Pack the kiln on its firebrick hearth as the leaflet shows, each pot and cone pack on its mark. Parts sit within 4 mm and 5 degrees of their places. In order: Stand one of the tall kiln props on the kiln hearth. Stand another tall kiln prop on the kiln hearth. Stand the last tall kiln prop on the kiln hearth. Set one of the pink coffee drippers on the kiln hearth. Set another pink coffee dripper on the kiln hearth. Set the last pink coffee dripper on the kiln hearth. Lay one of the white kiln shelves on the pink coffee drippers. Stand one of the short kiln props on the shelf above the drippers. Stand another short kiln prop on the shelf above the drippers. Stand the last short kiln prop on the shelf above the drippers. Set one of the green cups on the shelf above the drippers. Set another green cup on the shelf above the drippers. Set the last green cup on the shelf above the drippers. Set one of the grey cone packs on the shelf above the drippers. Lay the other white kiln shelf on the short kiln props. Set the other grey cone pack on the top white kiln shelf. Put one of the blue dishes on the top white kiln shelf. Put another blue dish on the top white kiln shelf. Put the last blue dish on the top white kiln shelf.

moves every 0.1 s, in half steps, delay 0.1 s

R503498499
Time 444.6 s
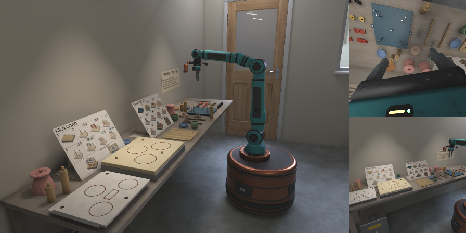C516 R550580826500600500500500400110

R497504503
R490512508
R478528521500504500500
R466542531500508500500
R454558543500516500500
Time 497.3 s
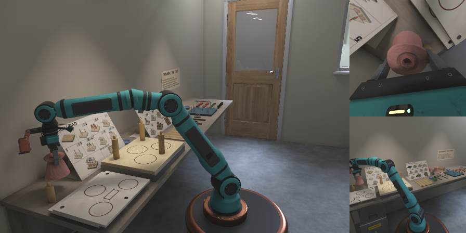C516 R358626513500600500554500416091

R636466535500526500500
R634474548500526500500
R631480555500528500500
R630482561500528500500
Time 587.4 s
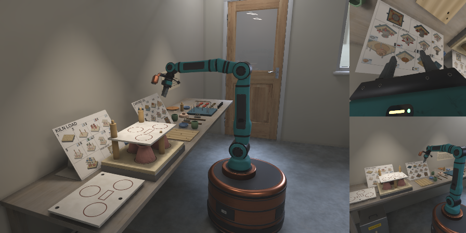C516 R474600743468594489527498404062

R545524639507504485500
R545524639505504485500
R545522639504504486500
R545524639504502486500
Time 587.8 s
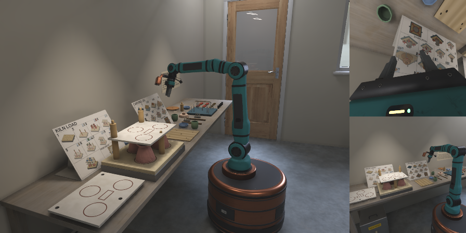C516 R481605767475596491526498403062

R545522639506502487500
R545524639507502485500
R545524639507502485500
R545526639507502485500
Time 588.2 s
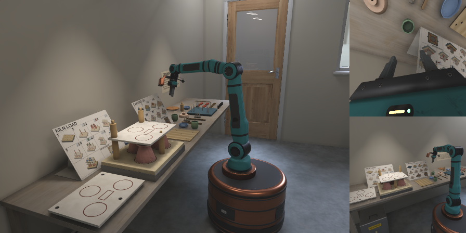C516 R489609790482598493524498403062

R545526639506504487500
R545526639506504487500
R545526637506502487500
R544528636506502487500
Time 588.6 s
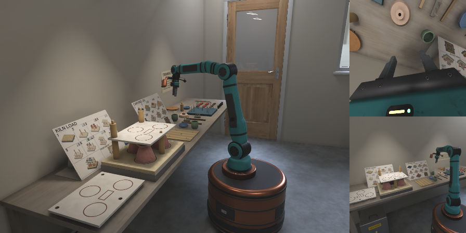C516 R496613813489599496523499403062

R544528636505502489500
R543528638504502491500
R543530638504502491500
R543532634
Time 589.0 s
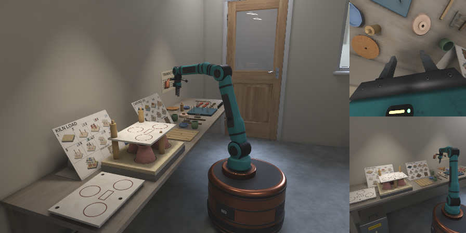C516 R503618837495600498521499402062

R541536628502502495500
R537540616502500496500
R531546602502500496500
R525552575
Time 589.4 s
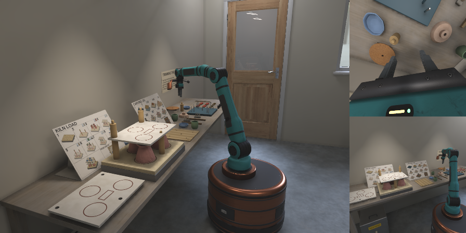C516 R510625859499600499521499402062

R517552549
R511548525
R505536509
R502522501
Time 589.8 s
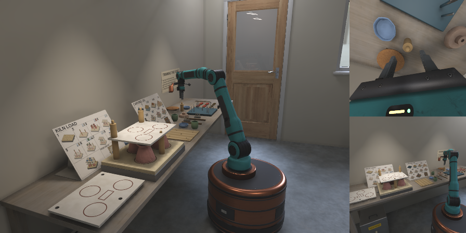C516 R513634870500600499521499402062

hold
hold
hold
hold
hold
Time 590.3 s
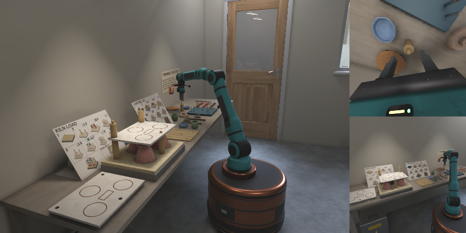C516 R513637870500600500521500402062

R502496496
hold
R502496495
hold
R502498496
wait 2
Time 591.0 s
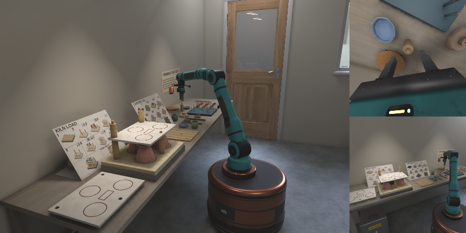C516 R513637869500600500521500402062

R503510497
R504524495
R504546495
R503562497
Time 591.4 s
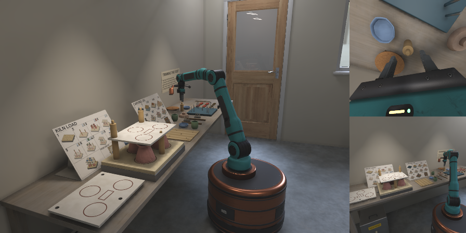C516 R513639869500600500521500402062

R503570499
R503568499
R501552498
R502538496
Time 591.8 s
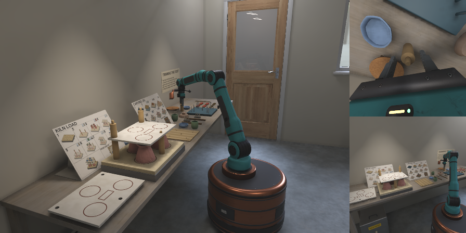C516 R513651869500600500521500402062

R501520498
hold
hold
hold
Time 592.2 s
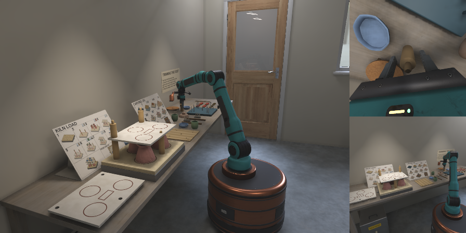C516 R513655869500600500521500402062

R503496499500500500460
R503496499500500500460
R503496499500500500460
R501496498502500501466
hold
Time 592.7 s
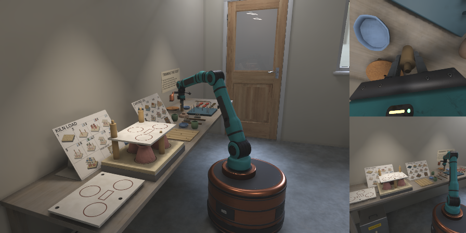C516 R513655869500600500521500402033

hold
hold
hold
R502482496
R502466495
